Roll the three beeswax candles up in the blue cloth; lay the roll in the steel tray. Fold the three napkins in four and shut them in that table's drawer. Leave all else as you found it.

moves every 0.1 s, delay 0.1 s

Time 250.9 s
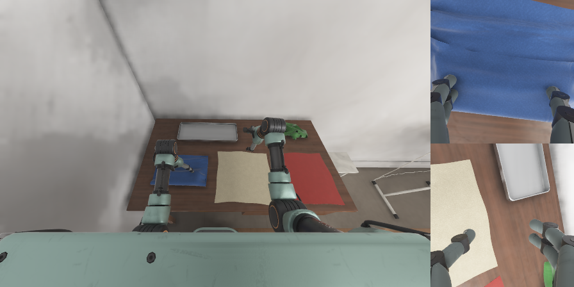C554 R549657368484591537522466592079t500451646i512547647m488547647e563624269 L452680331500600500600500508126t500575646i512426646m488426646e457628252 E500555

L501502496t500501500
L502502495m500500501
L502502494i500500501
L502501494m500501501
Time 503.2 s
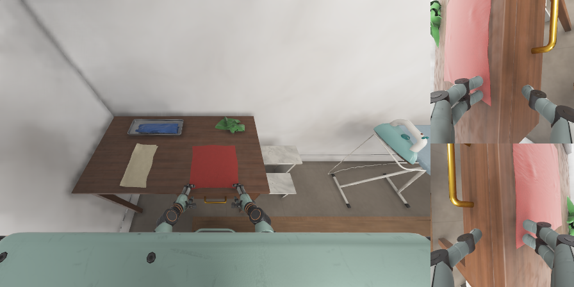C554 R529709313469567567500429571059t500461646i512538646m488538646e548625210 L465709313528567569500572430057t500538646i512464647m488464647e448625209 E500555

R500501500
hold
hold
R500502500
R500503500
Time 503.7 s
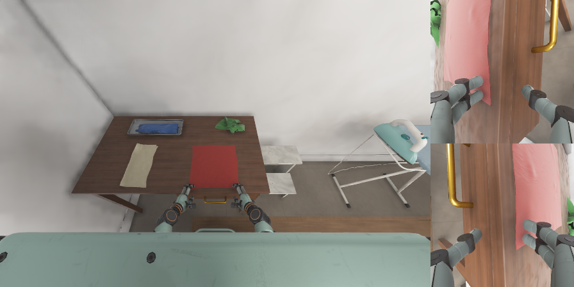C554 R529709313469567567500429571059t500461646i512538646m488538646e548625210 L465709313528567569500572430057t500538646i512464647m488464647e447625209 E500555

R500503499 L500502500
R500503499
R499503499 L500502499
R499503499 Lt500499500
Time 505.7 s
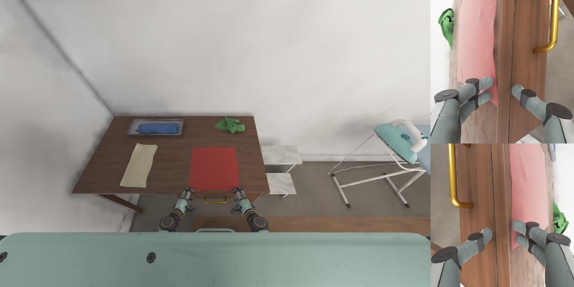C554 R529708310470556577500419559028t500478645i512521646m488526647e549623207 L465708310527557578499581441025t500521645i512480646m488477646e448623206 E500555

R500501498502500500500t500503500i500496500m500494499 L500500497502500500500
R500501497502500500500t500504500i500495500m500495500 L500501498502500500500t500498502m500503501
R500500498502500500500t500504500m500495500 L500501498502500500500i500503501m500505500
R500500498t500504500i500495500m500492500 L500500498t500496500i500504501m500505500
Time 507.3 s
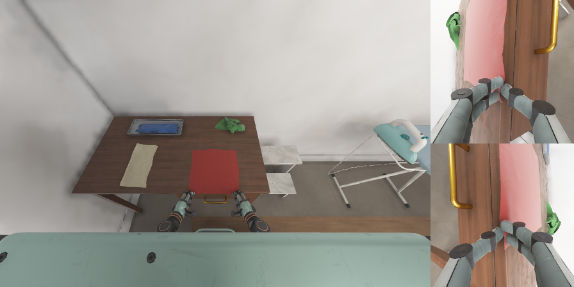C554 R528706308470554579500417556000t500494646i512506648m488513648e548622204 L465705309527554580499583444000t500506647i512494648m488491648e448622203 E500555

Rt500518490i500485493m500483493 L500503500t500487493i500512494m500513494
R500504499500500500500t500514493i500488495m500486495 Lt500482490i500516492m500517493
Rt500511494i500492496m500485494 L500504499
Rt500511493i500491495 Lt500484491
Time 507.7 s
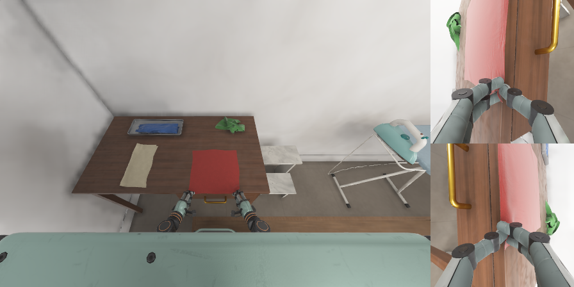C554 R528706309470553579500417555000t500499644i512501646m488512647e548622204 L465705309527554580499583444000t500503645i512494647m488493647e448622203 E500555

Rt500512493m500484494 Lt500488493i500513494m500512495
Lt500489494i500512494
R500505498 L500504498t500488493i500513494
R500505497 Lt500487493m500513495
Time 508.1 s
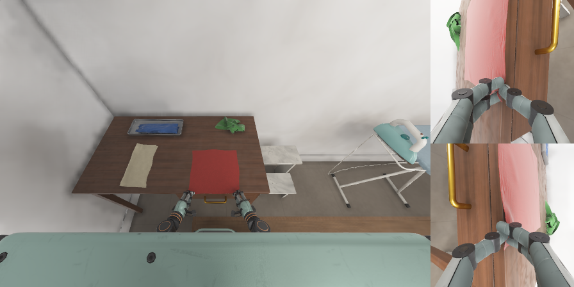C554 R528706308470553579500417555000t500501643i512500645m488512647e548622204 L465705309527554580499583444000t500503645i512494647m488493647e448622203 E500555

R500504496 L500503497t500486493i500514494
Lt500488494i500512494m500512495
R499503497 L500503497i500512495m500511495
L500502498i500513494m500512495
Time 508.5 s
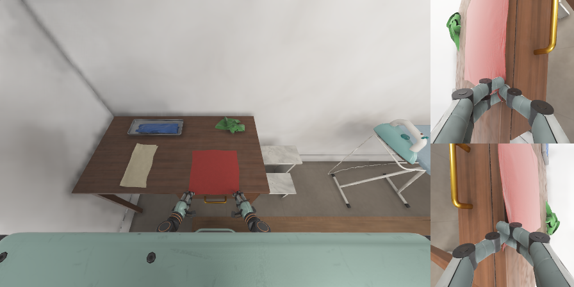C554 R528705307470553579500417556000t500501643i512500645m488509647e548622203 L465705308527554580499583444000t500503645i512495647m488494647e448622202 E500555

R500502499500499501500 L500501499t500487493
R501500500i500491496 L500499500500501499500t500486492i500514493m500513494
R501498500499499501500 L500497501t500485492i500514493
R500496500499499501500 L499496501m500513494
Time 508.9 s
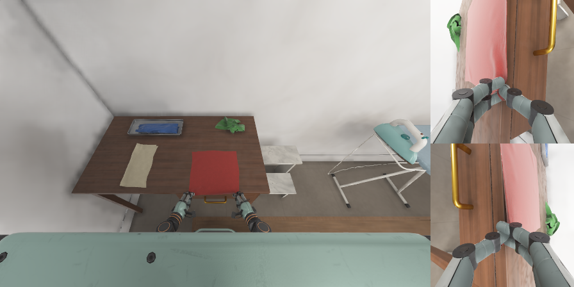C554 R528705307468553578500417556000t500501643i512500645m488507646e549621202 L465704307528554579500583444000t500503645i512495647m488495647e448621201 E500555

R500494500500499501500 L499495500500500499500i500514493
R500493501500499501500 L500495499499501499500
R499493502498498502500 L501493501498501499500
R500492503497498502500 L500492503497502499500
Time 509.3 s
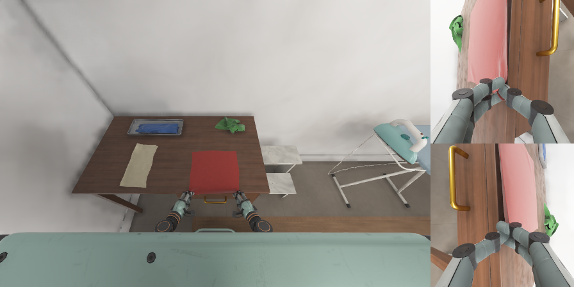C554 R528701308465554577500418557000t500501643i512500645m488507646e550621201 L465700308530555578500582443000t500503645i512495647m488495647e447620200 E500555

R501491505496498501500 L500491506496502498500
R500490507496498501500 L500491507496502498500
R500489509496498502500 L500490508496501499500
R500488510496498502500 L500489509496501499500
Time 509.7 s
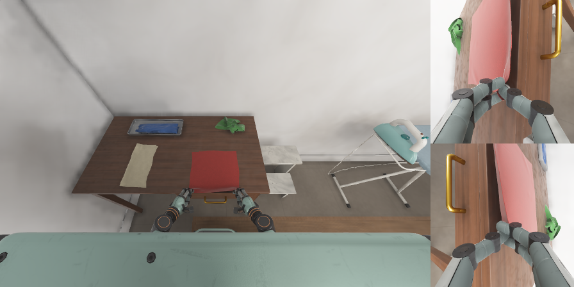C554 R528695311461558572500422563000t500501643i512500645m488507646e551621201 L465695311533559573500578437000t500503645i512495647m488495647e446621200 E500555

R500489510496499501500 L501490509496501499500
R500491509497499501500 L500491508496501499500
R499491508497499501500 L500492507497501499500
R499493506498499501500 L500494506498501499500
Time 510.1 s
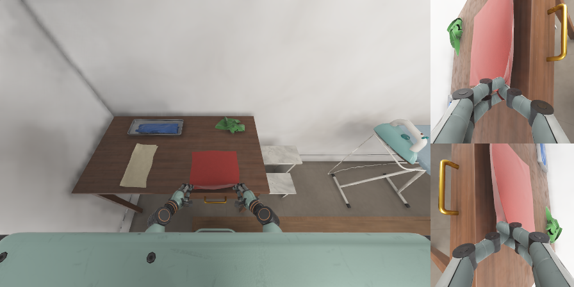C554 R528691314460561568500426567000t500501643i512500645m488507646e551622203 L465691314535562570500574433000t500503645i512495647m488495647e446622202 E500555

R500497503499499501500 L500497503
hold
R500501500
hold
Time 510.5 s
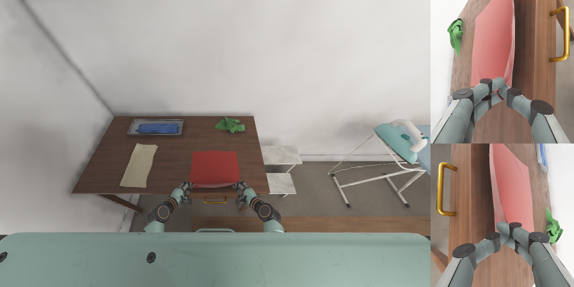C554 R528690315459561567500426567000t500501643i512500645m488507646e551622204 L465690315536563569500574433000t500503645i512495647m488495647e445622202 E500555

hold
R500497501 L500497502
R500492503 L500492503
R500489504 L500489504499501500500
R500488504499500500500 L500488505
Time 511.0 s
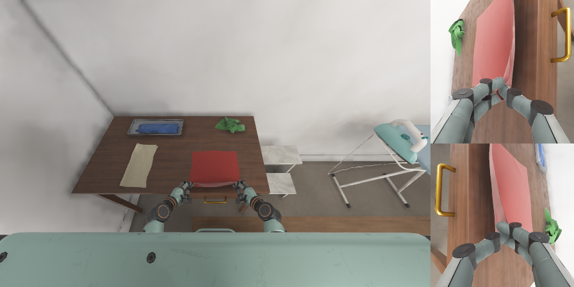C554 R528687316459561568500426567000t500501643i512500645m488507646e551622203 L465686316536563569500574432000t500503645i512495647m488495647e445622202 E500555

R500487505499499501500 L500488506
R500487506 L500487506500500499500
R501486506 L500486506
R500485506 L500486505
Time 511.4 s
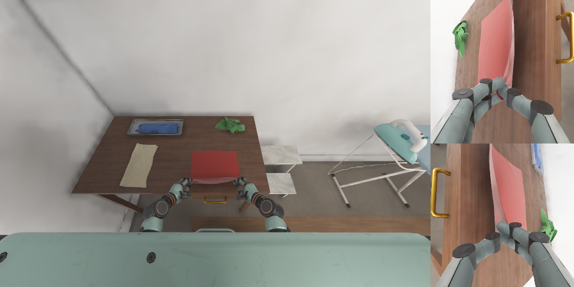C554 R528681318458562566500427568000t500501643i512500645m488507646e551622204 L465681318537563568500574432000t500503645i512495647m488495647e445622203 E500555

R500484506500499500500 L500484506499501500500
R500484506499499501500 L500484506
R500484506 L500485506
R500484506 L500484506500500499500
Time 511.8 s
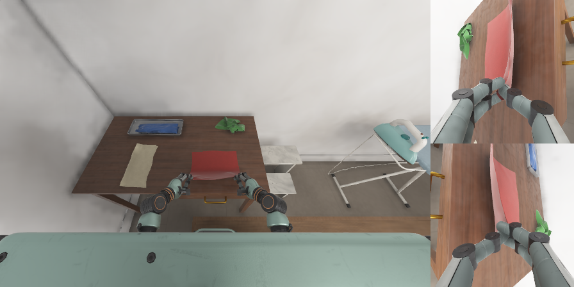C554 R528673321457562566500427569000t500501643i512500645m488507646e551623205 L465673321537564567500573431000t500503645i512495647m488495647e445623204 E500555

R500484505500499500500 L500483506
R500484505500499501500 L500483505
R501483505 L500484505499501500500
R501484504 L500484504
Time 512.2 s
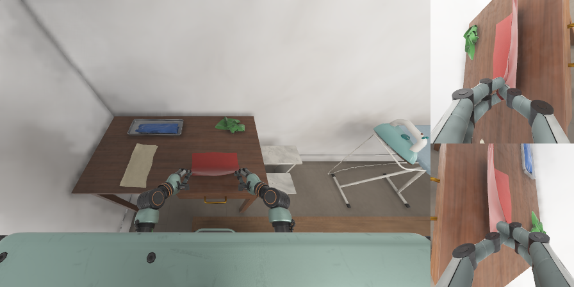C554 R528666323456562565500428569000t500501643i512500645m488507646e551624207 L466666324538564567500573431000t500503645i512495647m488495647e445624206 E500555

R500484504499499500500 L500485504
R500485503 L500485503500500499500
R500485502 L500485503
R500485502499500501500 L500485502499501499500
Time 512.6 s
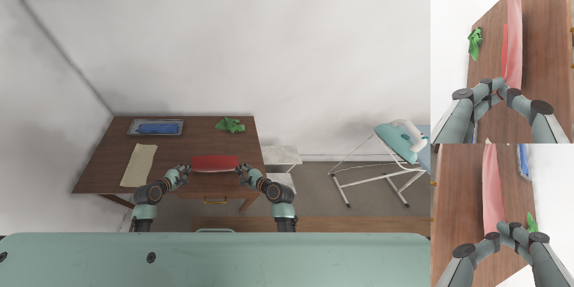C554 R528658325455562564500428570000t500501643i512500645m488507646e550624208 L465658325539564566500572431000t500503645i512495647m488495647e445624207 E500555

R500484502 L500484502
R500485502 L500484502499500500500
R500484502499499500500 L500484502499500500500
R500483502 L500484502499501499500
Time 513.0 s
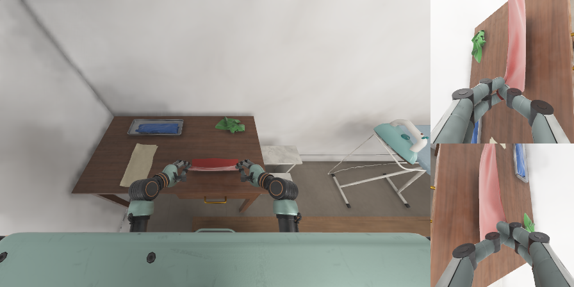C554 R528652326455563563500429570000t500501643i512500645m488507646e550625211 L465651326540565565500571429000t500503645i512495647m488495647e445625210 E500555

R500483502499500501500 L500484502499501499500
R500484501499500501500 L500483501
R500484501 L500483501499500500500
R500483502499499500500 L500484501
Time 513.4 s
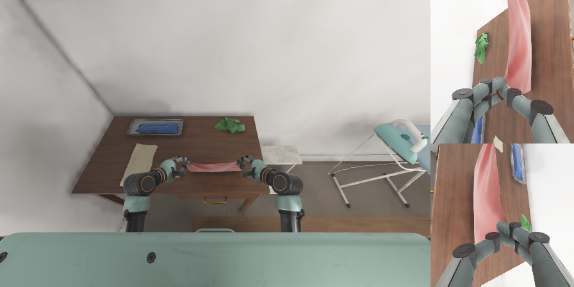C554 R528644327454563562500430572000t500501643i512500645m488507646e550626214 L466644327541565564500570428000t500503645i512495647m488495647e444627214 E500555

R500484501 L500484501499501500500
R500485501499500500500 L500485501
R500485501499500501500 L500485501499500499500
R500486501 L500486501498500499500
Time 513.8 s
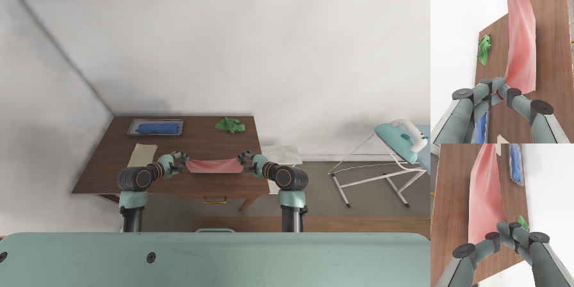C554 R528636328453564560500432573000t500501643i512500645m488507646e549628219 L465636328541566562500569427000t500503645i512495647m488495647e443628218 E500555

R500486501499500500500 L500486501
R500487500499500500500 L500487500
R500488500 L500488500
R500489500 L500489500499501500500
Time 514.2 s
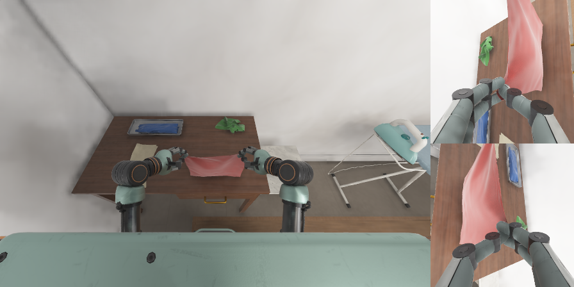C554 R528630328453565560500432574000t500501643i512500645m488507646e549629223 L465630328542567562500568426000t500503645i512495647m488495647e443629223 E500555

R500490500499499501500 L500491500
R500492500 L500492500
R501496500500500500500 L501496500500500499500
hold
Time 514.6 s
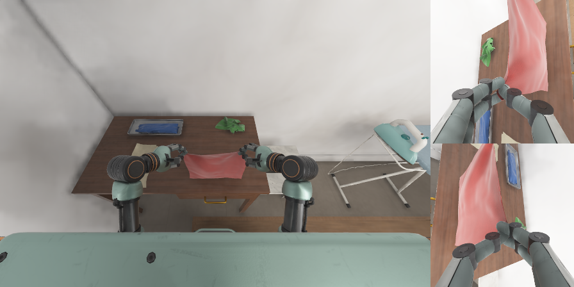C554 R528626329452565559500433574000t500501643i512500645m488507646e550629226 L465626329542567560499567426000t500503645i512495647m488495647e441630226 E500555

hold
hold
hold
hold
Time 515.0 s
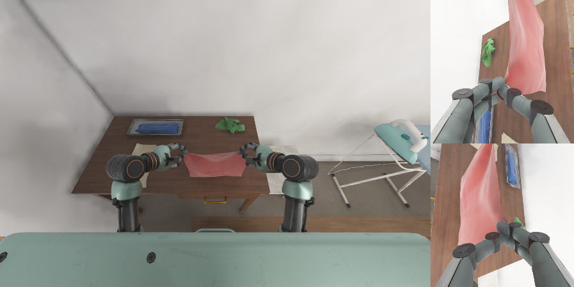C554 R528626329452565559500433574000t500501643i512500645m488507646e550629226 L465626329543567560500567426000t500503645i512495647m488495647e441630226 E500555

hold
L500500499
B500505500
B500517500
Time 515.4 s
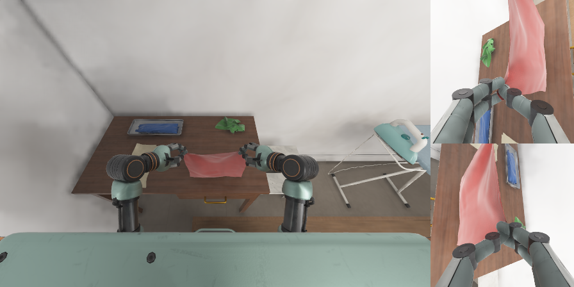C554 R528626329452565559500433574000t500501643i512500645m488507646e549629226 L465626329543567560500567426000t500503645i512495647m488495647e440630226 E500555

B500532500
L493502499 B500544500
B500554500
B500559500
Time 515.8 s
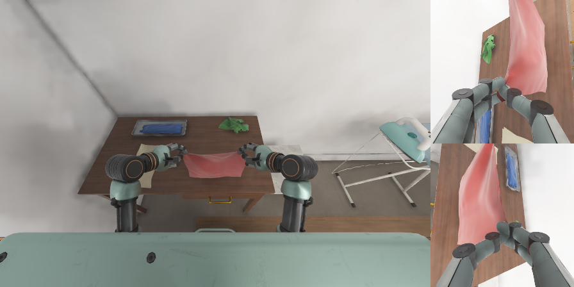C554 R526626329452565559500433574000t500501643i512500645m488507646e540629227 L464626329542567560500567426000t500503645i512495647m488495647e432630226 E500555

L498500499500500500500 B500561500
B500557500
B500549499
B500538499
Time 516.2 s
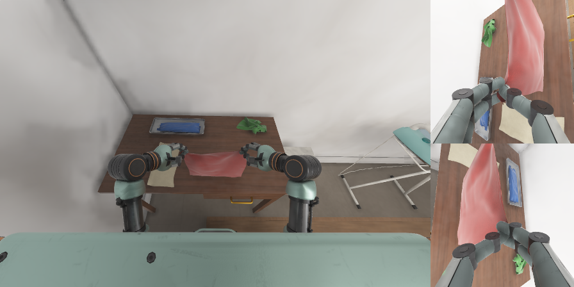C554 R534624329453566559500433575000t500501643i512500645m488507646e569629226 L471626329544567560500566425000t500503645i512495647m488495647e460628228 E500555

R517503500 L517499500 B500527500
R510502501501500499500 L509501500 B500514500
L505502500
L510501500
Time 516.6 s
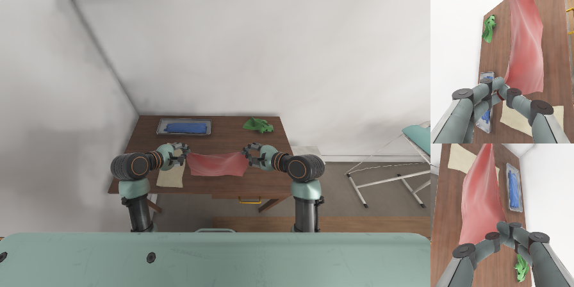C554 R534625329453566559500433575000t500501643i512500645m488507646e571629227 L471625329543567560500566425000t500503645i512495647m488495647e463628228 E500555

R514503500
L511500500
R506501500 L506500499501500500500
L503501499
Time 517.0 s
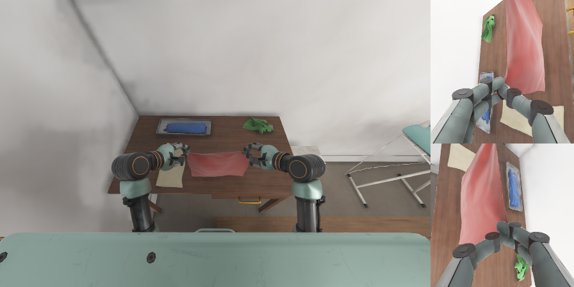C554 R534625329452566559500433575000t500501643i512500645m488507646e568629227 L471625329543568560499566425000t500503645i512495647m488495647e460628228 E500555

hold
R506501499
hold
hold
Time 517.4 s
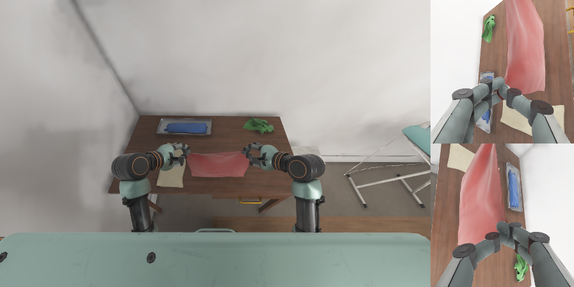C554 R534625329453566559500433574000t500501643i512500645m488507646e570629226 L471625329543567560499567425000t500503645i512495647m488495647e462628228 E500555

hold
hold
hold
hold
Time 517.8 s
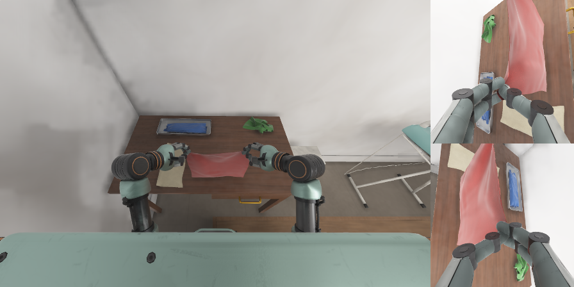C554 R534625329453566559500433574000t500501643i512500645m488507646e569629227 L471625329543568560499567425000t500503645i512495647m488495647e461628228 E500555

hold
hold
hold
hold
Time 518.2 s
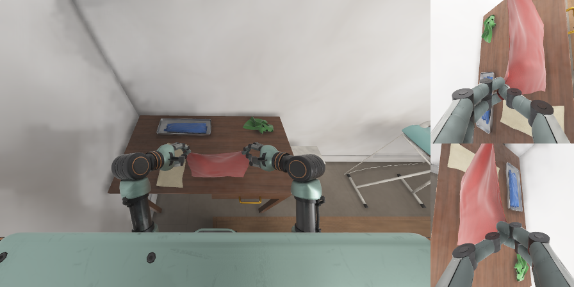C554 R534625329453566559500433575000t500501643i512500645m488507646e569629226 L471625329543568560499567425000t500503645i512495647m488495647e461628228 E500555

hold
hold
B500498500
B500495500
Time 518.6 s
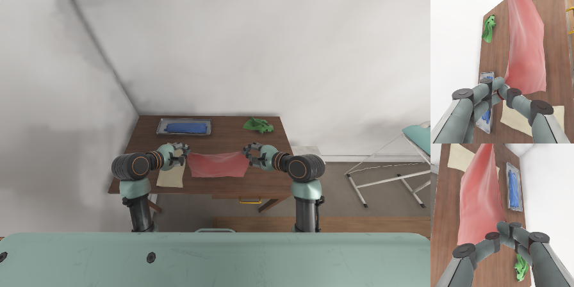C554 R534625329453566559500433574000t500501643i512500645m488507646e569629226 L471625329543567560499567425000t500503645i512495647m488495647e462628228 E500555

B500494500
B500496500
B500502500
hold
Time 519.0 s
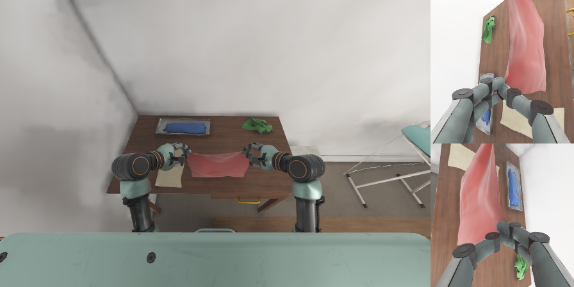C554 R534625329453566559500433574000t500501643i512500645m488507646e568629227 L471625329543568560499567425000t500503645i512495647m488495647e460628228 E500555

R503501500
R504503502 L502503502501501499500
R509506505501501500500 L506504505501502498500
R510508507 L506505507501502497500
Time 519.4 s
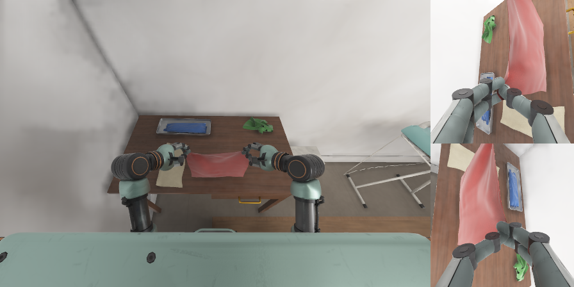C554 R534625329453566559500433574000t500501643i512500645m488507646e569629227 L471626330545567560499567426000t500503645i512495647m488495647e456629228 E500555

R508508508501501499500 L503506508500502497500
R505508509 L502508508500501498500
R504509509500501499500 L502508508
R505510509500501499500 L504509508
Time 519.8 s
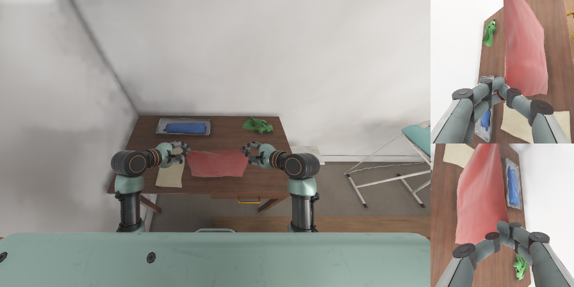C554 R534629333454566560500433574000t500501643i512500645m488507646e566630229 L470629333549565558500567425000t500503645i512495647m488495647e445630230 E500555

R506512509501501499500 L506511510
R506512510501501499500 L506512511501499502500
R504513511501502499500 L504512511
R503513512501502498500 L503513511501498502500
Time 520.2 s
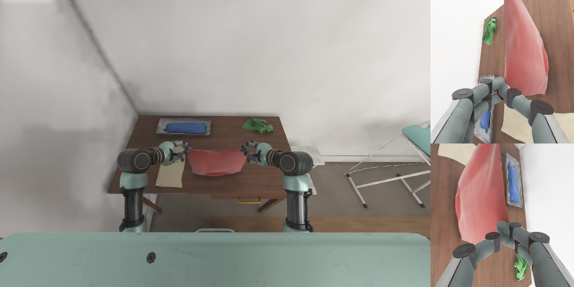C554 R534633338456567560500433574000t500501643i512500645m488507646e562630231 L470633338548565559500567426000t500503645i512495647m488495647e447630233 E500555

R502514513501502498500 L502514512501498503500
R503515514 L502515513501498503500
R503515513501501499500 L503515513501498502500
R503516514501502498500 L504515514501498502500
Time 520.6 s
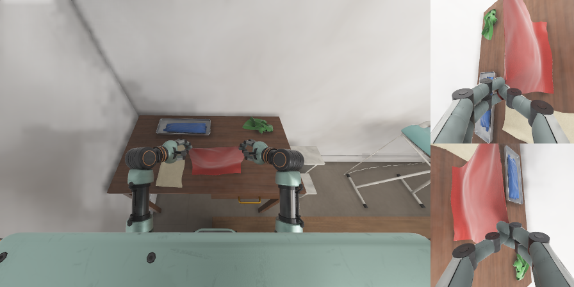C554 R534639344459567562500432574000t500501643i512500645m488507646e559630234 L470639344544566561500568426000t500503645i512495647m488495647e451630235 E500555

R502517514 L503515514501498502500
R502517515501501499500 L502516514501498502500
R502516515501501499500 L502517514
R502517515501501499500 L502516515501499502500
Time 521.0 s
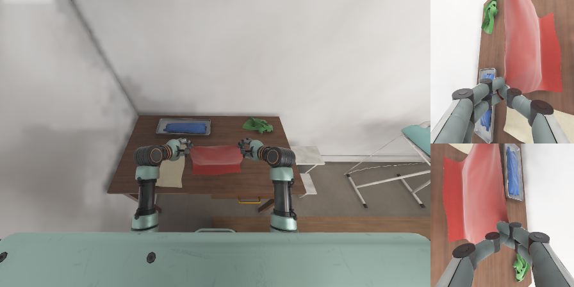C554 R534646351462568563500432573000t500501643i512500645m488507646e557630238 L470647351541567562500568427000t500503645i512495647m488495647e453630238 E500555

R502517515501501499500 L502516515501498502500
R502517514501501499500 L502516514
R502516514501501499500 L502516514500499502500
R502516514500501499500 L502516514500499502500
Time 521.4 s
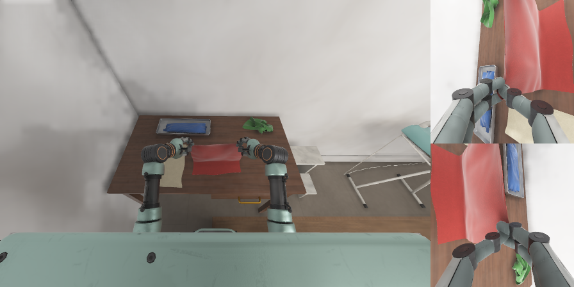C554 R533653358464568564500431573000t500501643i512500645m488507646e557630242 L469654358538568563500569427000t500503645i512495647m488495647e453630243 E500555

R502516514500501499500 L502515514501499501500
R502516513501501499500 L502515512501499501500
R502514512501501499500 L502514512
R501514512 L502514511500499501500
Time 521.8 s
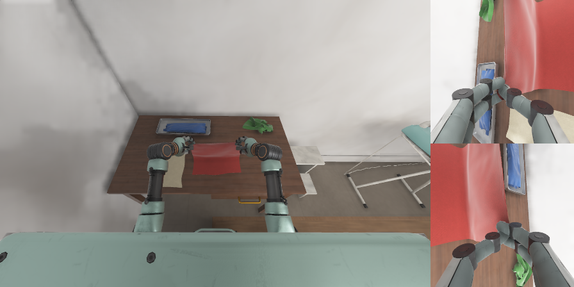C554 R533659363466568565500431572000t500501643i512500645m488507646e557629247 L469659363536567564500569428000t500503645i512495647m488495647e453629247 E500555

R501513512500501500500 L502512511
R502512510500501499500 L502511510501499501500
R502512509501501499500 L502511510501499502500
R501511508 L502510508
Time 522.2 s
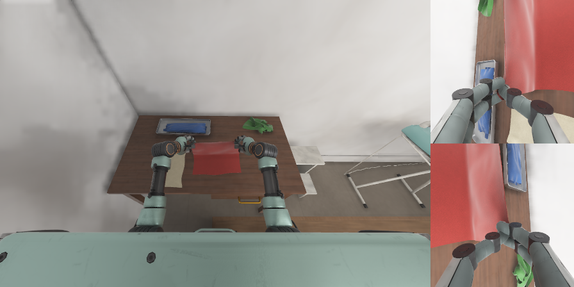C554 R533664369467568565500431572000t500501643i512500645m488507646e557629251 L469664369535568565500569428000t500503645i512495647m488495647e453629252 E500555

R501509507 L502508506500499501500
R502505504 L501505503
hold
hold
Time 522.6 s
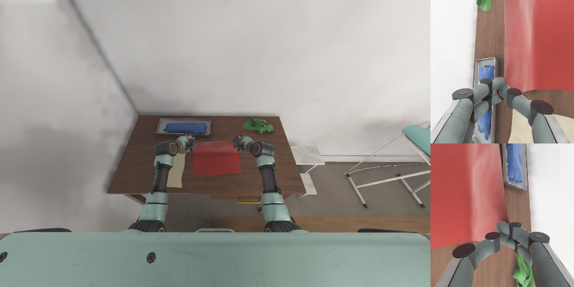C555 R533667371468568566500430572000t500501643i512500645m488507646e557628253 L469667371533568565500569428000t500503645i512496647m488495647e453628253 E500555

hold
hold
hold
L503500499
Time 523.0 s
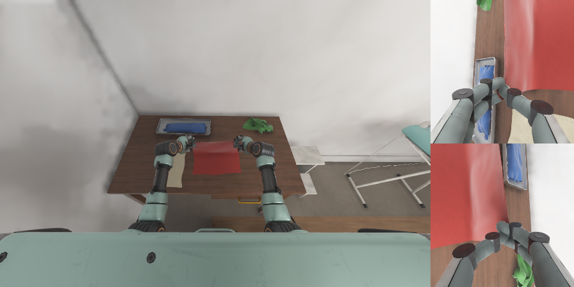C554 R533667371468568566500430572000t500501643i512500645m488507646e557628253 L469667371533568565500569428000t500503645i512496647m488495647e454628253 E500555

R503501499 L504500499
hold
R503501499
hold
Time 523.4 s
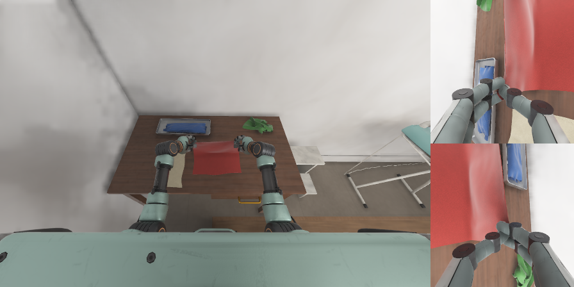C554 R534667371468568566500430572000t500501643i512500645m488507646e558628253 L470667371533568565500569428000t500503645i512496647m488495647e454628253 E500555

hold
R501505496500501499500 L502504496
R502508493 L502507492
R502510492 L502509490
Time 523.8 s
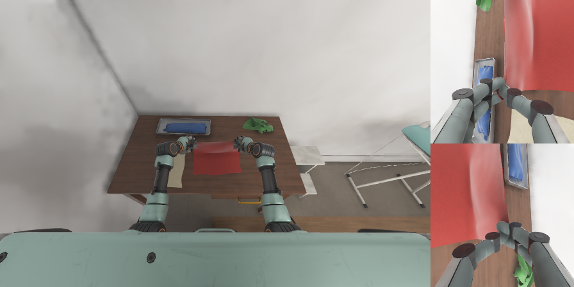C555 R534669370469568566500431572000t500501643i512500645m488507646e557628252 L470669369533568565500569428000t500503645i512496647m488495647e454628252 E500555

R502510491500501500500 L502510490
R502512490 L503512489
R503512490499501499500 L503512488499500500500
R503512490 L502512488
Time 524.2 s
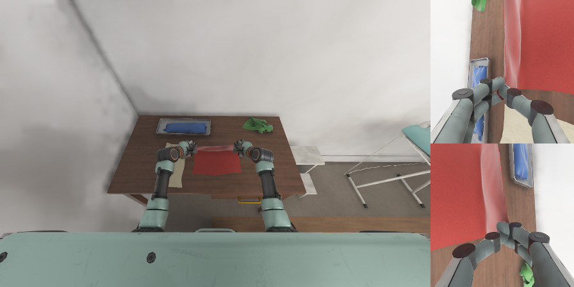C554 R534673366470569566500431573000t500501643i512500645m488507646e557629248 L470673366533568565500569428000t500503645i512496647m488495647e454629248 E500555

R502513489500501499500 L502512488
R502513489500501499500 L502512488
R502513489 L502512488499499500500
R502513489500501499500 L502512489
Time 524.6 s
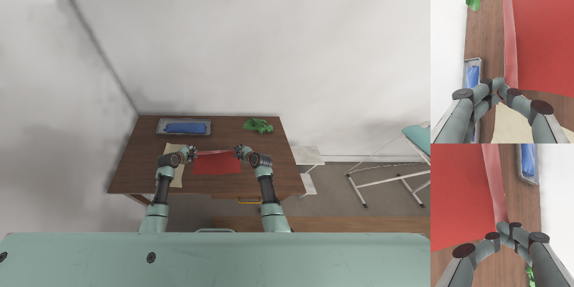C554 R535679362472570566500431573000t500501643i512500645m488507646e556629244 L471678361533569565500568427000t500503645i512496647m488495647e455629244 E500555

R503512490 L503512489
R502511491 L502511490500500501500
R502511490499500500500 L502511490
R502512490 L502511489
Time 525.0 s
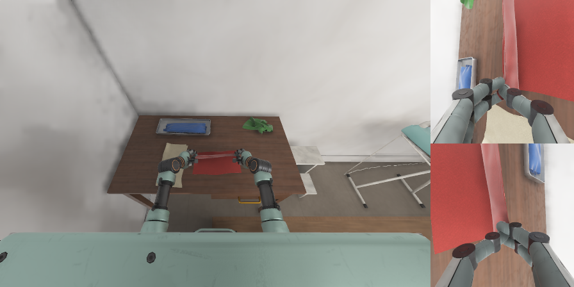C554 R535683358473570566500432573000t500501643i512500645m488507646e556630241 L471683357533569564500568427000t500503645i512496647m488495647e455630241 E500555

R502512490500501499500 L502511489
R502511490500501499500 L502511490
R502511489 L502511489
R502512489 L502510489499500500500
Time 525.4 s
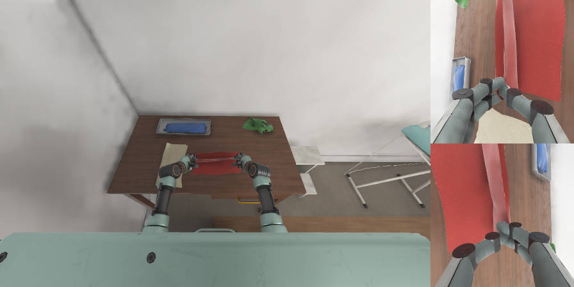C554 R535688354474571566500432573000t500501643i512500645m488507646e556630238 L471688352533569564500568427000t500503645i512496647m488495647e455630237 E500555

R502512490 L502510490
R502511490499501499500 L502511490
R502511490 L502511490
R501510491 L502510491
